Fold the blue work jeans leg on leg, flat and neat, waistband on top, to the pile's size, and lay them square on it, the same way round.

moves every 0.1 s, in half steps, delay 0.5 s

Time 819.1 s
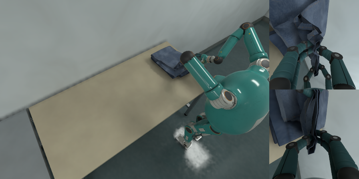C556 R648757513442553562464415539000t500491646i512507647m488507647e724677514 L624757497470552580482415549001t500511646i512492648m488494648e592675428

hold
hold
R502502499 L499502498e505496503
R503508497 L499506496
R505516494e490510501 L503512495
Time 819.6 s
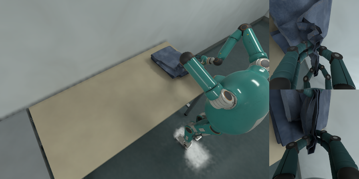C556 R649759512443553562464415539000t500491646i512507647m488507647e723679515 L625759496470553579481415549001t500511646i512492648m488494648e593677429

R506520494e488514502 L504516492
R506524494e490518503 L504520492
R506526492e490522503 L504520492
R506524494e490522503 L504520492
R506528494e490524503 L504524492
R505528494e490526503 L505524494
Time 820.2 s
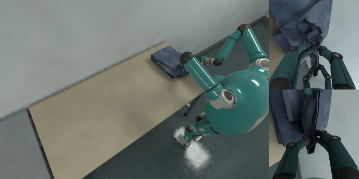C556 R649762511443553562464415539000t500491646i512507647m488507647e721681515 L625762495470553579481415549001t500511646i512492648m488494648e593678430

R505524496e492522500 L503520495
R505526496 L503524495
R503524497 L501518496
R504520499 L501516496
R504512499 L499510498
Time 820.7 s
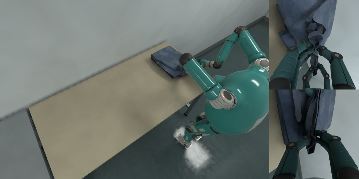C556 R650769509442553562464415539000t500491646i512507647m488507647e719687516 L627767493470553580482415549001t500511646i512492648m488493648e594683433

R503506501500502500500
hold
L498500501
hold
hold
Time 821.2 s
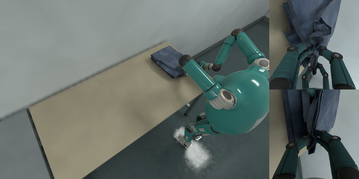C556 R651774508442553562464415539000t500491646i512507647m488507647e717692516 L627772492470553579482415549001t500511646i512492648m488493648e595688434

L501500497
R502500499 L503500495500498500500
R504502499 L506498492
R503502497 L508498491500498500500
R503502497 L509500489500496500500
R503502497 L507500489e511500507
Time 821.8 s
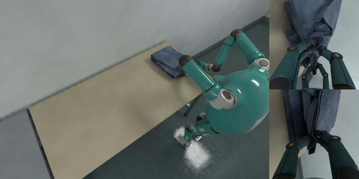C556 R651775508443553563464415539000t500491646i512507647m488507647e717693516 L628773492470553579481415549001t500511646i512492648m488493648e595688434

L506500492500498500500
R502500499 L505498494500498500500
hold
L501500497
hold
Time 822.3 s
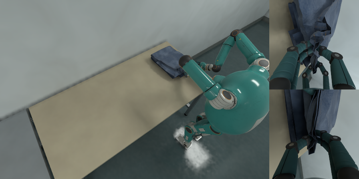C556 R652775507443553563464415539000t500491646i512507647m488507647e717693516 L629773490468553579480415549001t500511646i512492648m488493648e596689435

hold
R499500503t500527483i500479488m500479489 L500498500497500499500t500471482i500523487m500523487
R497500503499500498500t500507494i500498496m500498497 L500494500497502499500t500490493i500505495m500504495
R497500503t500482500i500521500m500521500 L498494501497502499500t500514499i500483499m500482499
R499502503497500499500t500473500i500527500m500524500 L500496500497502499500t500523499i500477499m500475499
R499504503497500499500t500470500i500530500m500530500 L502498499497502499500t500526500i500474499m500474499
R498504501497500499500t500481500i500517500m500517500 L502498499497504499500t500517500i500484500
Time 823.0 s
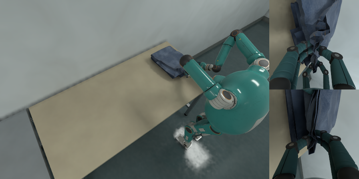C556 R652775507443553562464415539000t500491646i512507647m488507647e717693516 L630773489467553578480415549001t500511646i512492648m488493648e597689436

R500508500497500497500t500487500i500507500m500508500 L502498499t500506500i500494500m500494500
R501510497497498497500t500487501m500501500 L501498497497502499500t500499500
R503510497497498497500t500486501e496496499 L503498497497502499500m500502500
R503510497497500497500t500485502i500499500 L503498497497502499500i500501500m500502500
R505508496496500495500t500483502 L503498495496502499500
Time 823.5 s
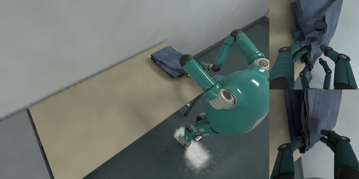C556 R651775508443554562464416540045t500470644i512533647m488532647e717692516 L630772489469555577480417551046t500533645i512469646m488469647e596687435

R506508494496500495500t500482502 L503496495496502499500
R510506491494500495500t500481502 L505496494497502499500
R510506486t500480502 L506498492497502499500
R512506486494500495500t500479502 L508496491496502499500
R507496489497500497500t500501500 L506496492496502499500
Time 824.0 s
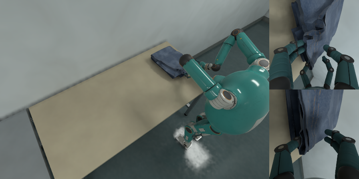C556 R651776508445557560461418542050t500469644i512536647m488536647e717691516 L631771488472558576480418554050t500534645i512467647m488467646e595686434

R507494489497500497500t500510500 L505498490496502499500e503488497
R505498490497500497500t500512500 L505500488495502497500e501490497
R505498490495500497500 L505500490497502497500e499492498
R508502491494500495500t500504499 L505504490496502499500
R506500492494500495500 L504500492496504499500
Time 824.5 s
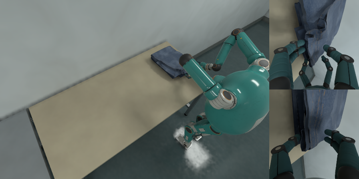C556 R654776505447561558459421545069t500450646i512536647m488536647e718690516 L632771486473560575480420557050t500534645i512467647m488467646e595684433

R508502491494500495500 L503500491495504497500
R508502491496500495500 L501500491495502497500
R506502492496500495500 L502500493496502499500
R506502492494500495500 L502502493496502499500
R506502492494500495500 L502502493495502497500
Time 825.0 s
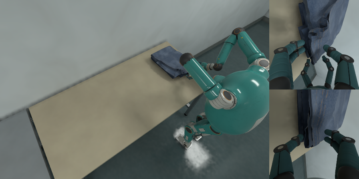C556 R656776503449566556456425549056t500463645i512536647m488536647e718688516 L634771483476564573481423561050t500534645i512467647m488467646e595682433

L501500496
L499500498498500501500
hold
hold
R500494500497500499500t500496500i500504500m500504500e501486497 L500496500t500496500i500504500m500504500
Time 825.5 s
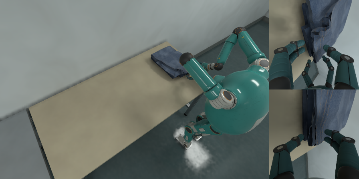C556 R657777500452570553453428552056t500463645i512536647m488536647e719687516 L635771481479567571481426564050t500534645i512467647m488467646e593680431

R500486500t500487500i500513500m500512500e505476496 L500492500497500499500i500505500m500505500
R501478502497500499500t500479500i500521500m500520500e511472495 L498486501t500495500i500505500
R501472504497498497500t500474500i500526500m500525500 L498484501497500499500t500496500i500505500m500505500
R501466504494498495500t500472500i500527500m500528500 L498482501496500499500t500496500i500505500m500505500
R499458504494500495500t500482500i500519499 L497476503493500498500t500496500i500505500m500505500
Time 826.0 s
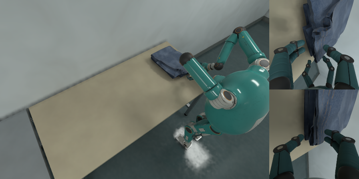C556 R658776500453571552452430553057t500462645i512536647m488537647e719686516 L635771480479568570481427565049t500533645i512467647m488468646e594680431

R500454506494500494500m500511499 L495474504493500498500t500496500i500505500m500505500
R499452511493500492500t500497499e526442483 L492474502494500500500t500496500i500505500m500505500e499466484
R498452515491502492500t500499500e527442479 L493476504493500498500t500496500i500505500m500505500e501466483
R497452516491502492500 L491476505493500498500t500496500i500505500m500505500e500468481
R495450518491502492500 L490474507493498498500t500496500i500505500m500505500e500466481
